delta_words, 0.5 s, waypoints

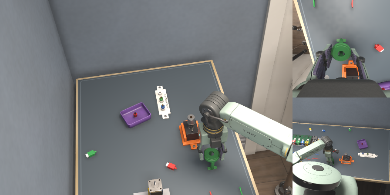R 129 1136 770, 0 100 0, -99 0 -12, 53. Base. Camera 1190, -6 74 68, 100 8 0

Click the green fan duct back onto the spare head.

R up 12 tipaway 0 close 10 B500500500
